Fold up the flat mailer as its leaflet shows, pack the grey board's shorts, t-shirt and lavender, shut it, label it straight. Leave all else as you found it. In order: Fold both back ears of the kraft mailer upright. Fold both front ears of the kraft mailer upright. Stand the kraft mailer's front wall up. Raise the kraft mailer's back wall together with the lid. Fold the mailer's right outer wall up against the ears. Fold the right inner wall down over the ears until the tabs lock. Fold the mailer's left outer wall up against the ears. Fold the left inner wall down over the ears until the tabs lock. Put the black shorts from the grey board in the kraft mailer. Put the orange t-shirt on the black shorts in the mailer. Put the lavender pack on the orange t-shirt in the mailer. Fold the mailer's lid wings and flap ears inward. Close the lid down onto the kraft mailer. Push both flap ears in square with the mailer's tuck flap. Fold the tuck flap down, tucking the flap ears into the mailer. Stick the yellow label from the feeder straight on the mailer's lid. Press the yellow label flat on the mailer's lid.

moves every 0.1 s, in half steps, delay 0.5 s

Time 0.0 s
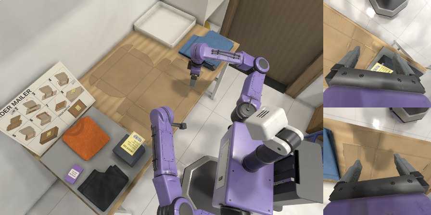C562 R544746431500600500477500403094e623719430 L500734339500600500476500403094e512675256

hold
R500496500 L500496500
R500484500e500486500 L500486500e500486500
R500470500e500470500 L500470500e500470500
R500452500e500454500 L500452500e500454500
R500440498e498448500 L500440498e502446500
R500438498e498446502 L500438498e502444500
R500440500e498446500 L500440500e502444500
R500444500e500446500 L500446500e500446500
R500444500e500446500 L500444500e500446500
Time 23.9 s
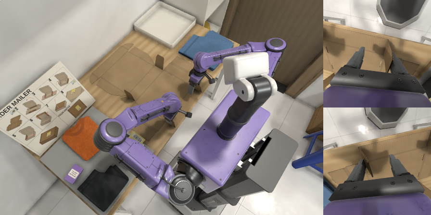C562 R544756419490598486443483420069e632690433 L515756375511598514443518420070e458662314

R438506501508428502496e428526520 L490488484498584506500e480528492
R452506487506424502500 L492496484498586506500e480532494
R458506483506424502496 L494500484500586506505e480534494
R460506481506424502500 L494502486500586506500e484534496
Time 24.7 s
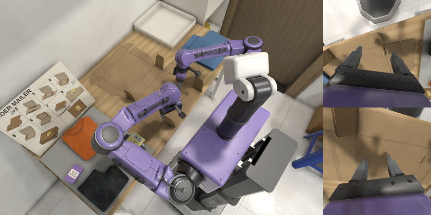C562 R524758427497600492482491402053e609697443 L511743372504600503408505461083e456661311

R451530465506424502500 L496558490500568504500
R443546455506426502500 L496592494500550504500e492570514
R439558447508432502500e424546482 L498610496500532502500e498576516
R455556457506452502500 L498586498e498558512
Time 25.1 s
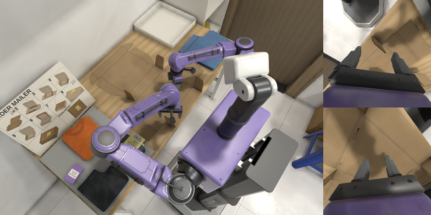C562 R517759424499600494528494404045e600700444 L510743370503600501401503512088e453667309

R474544477504476502497 L500546498
R492532494
R502528498
R502518500
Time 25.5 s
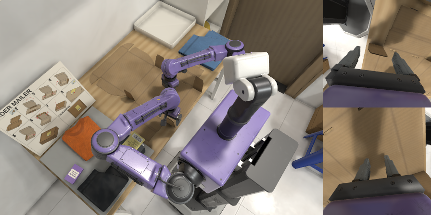C562 R509764419501600497568498426042e589704444 L509751368501600500415501552093e451676310

R500516498
R494516492 L498502502500500500500
R490516484
R488516484
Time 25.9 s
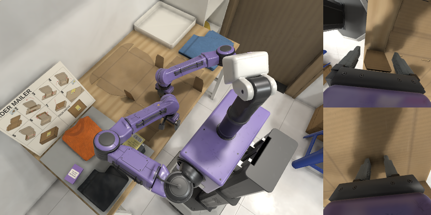C562 R502772413500600500582500442039e581710441 L509762368500600500418501558093e451683312

R492516488500500500500 L496500500
hold
hold
hold
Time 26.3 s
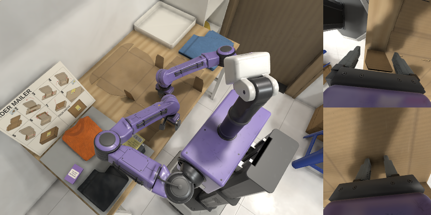C562 R503773413500600500582500442039e581710441 L509762368500600500418500557093e451683312

hold
hold
L494500502
hold
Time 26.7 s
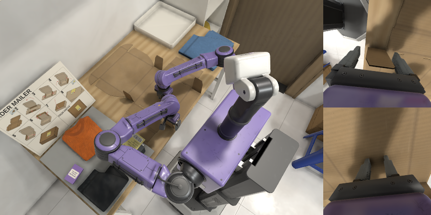C562 R501773412500600501582500442039e579710441 L509762368500600500418500557093e451683312

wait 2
L490486510
L482470518
L471458523
L467458523e496480488
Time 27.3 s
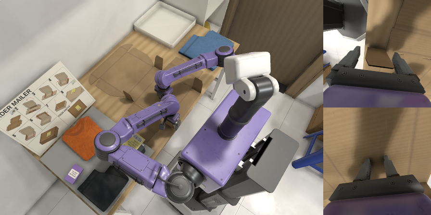C562 R501773412500600501582500442039e579710441 L509762368500600500418500557093e451683312

L465460523e494488486
L461464525
L455472529
L451480533
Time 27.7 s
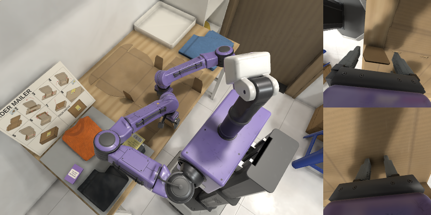C562 R501773412500600501582500442039e579710441 L507759370500600500418500557093e451682312

L449486535
L447492537e498504498
L445500537e498512500
L447508537e500514504
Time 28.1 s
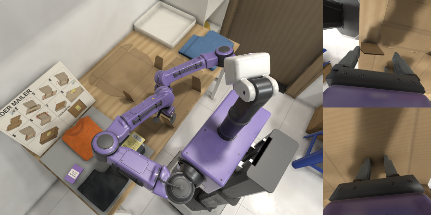C562 R501773411500600501582500442039e579710441 L502752373501600500418501557094e450679310

L449516535e500516504
L451522533e502518508
L451530533e502526510
L455538531
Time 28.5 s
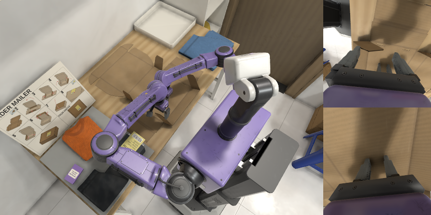C562 R501773411500600501582500443039e579711441 L494749379501600499418501557094e450678309

L459546527
L468550521
L480542514
hold
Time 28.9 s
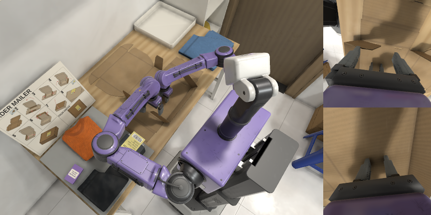C562 R501773411500600501582500443039e579711441 L486750384501600499418501557093e450680310

L502520500502500502503
L504516498
hold
hold
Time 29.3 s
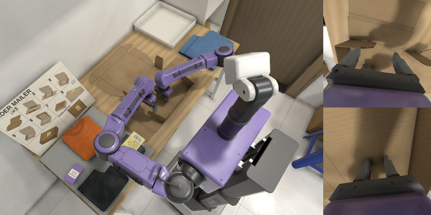C562 R501773411500600501582500443039e579710441 L479756389501600499418501557092e450684312

hold
R500504498
R498488498e502498502
R506448492e506480508
R518408484e512460514
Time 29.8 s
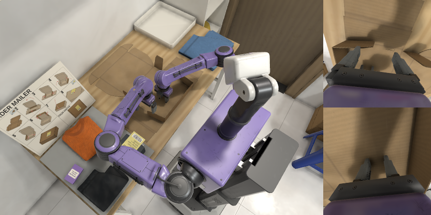C562 R501773411500600501582500443039e579710441 L478757390500600500418500558093e451685312

R543390471e522446516
R563402455e534448517
R583442444e546464513
R591488438e548486507
R571546452e540522499
